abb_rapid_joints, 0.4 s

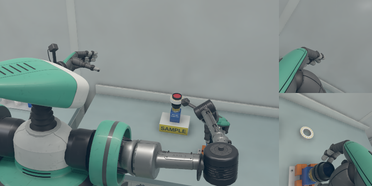R joints 45 99 -49 113 61 -58 60, 451 -496 113, -1 -1 -100, 85 -53 0, 48, tips 15 15 124, 24 78 125, 6 78 125, -10 40 66, -22 39 59. L joints 35 -1 -19 135 14 -80 87, 483 -13 374, 37 -90 -20, -92 -38 -1, 96, tips 15 12 123, 21 -106 124, 4 -106 125, -13 -107 122, -28 -104 102. Torso joints 268. Base. Camera -754 -450 1126, 81 17 -57, 21 -98 1
T_ROB_R: MoveAbsJ [45.5,99.0,-49.0,112.7,60.8,-57.6,60.0], vmax, fine, tool0;
T_ROB_R: g_MoveTo 48.4;
T_ROB_R: Set_thumb [14.5,15.0,124.0];
T_ROB_R: Set_index [23.7,78.4,125.4];
T_ROB_R: Set_middle [5.9,78.4,125.4];
T_ROB_R: Set_ring [-9.6,40.4,66.1];
T_ROB_R: Set_little [-21.7,39.3,59.0];
T_ROB_L: MoveAbsJ [34.9,-1.3,-19.2,134.6,13.7,-80.5,86.6], vmax, fine, tool0;
T_ROB_L: g_MoveTo 96.0;
T_ROB_L: Set_thumb [15.0,12.0,123.1];
T_ROB_L: Set_index [21.1,-105.6,124.2];
T_ROB_L: Set_middle [4.0,-106.2,125.3];
T_ROB_L: Set_ring [-12.6,-106.9,121.5];
T_ROB_L: Set_little [-28.1,-104.4,102.2];
Set_torso [268.4];
Set_base [0.0,0.0,0.0];

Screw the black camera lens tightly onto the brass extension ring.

T_ROB_R: MoveAbsJ [46.7,102.1,-52.8,102.6,99.4,-40.6,-5.4], vmax, fine, tool0;
T_ROB_R: g_MoveTo 48.1;
T_ROB_R: Set_thumb [13.9,14.8,124.0];
T_ROB_R: Set_index [23.6,78.3,125.4];
T_ROB_R: Set_middle [5.9,78.2,125.4];
T_ROB_R: Set_ring [-9.6,40.4,66.2];
T_ROB_R: Set_little [-21.5,39.4,59.1];
T_ROB_L: MoveAbsJ [34.9,-1.4,-19.2,134.5,13.6,-80.5,86.6], vmax, fine, tool0;
Set_base [0.0,0.1,0.0];
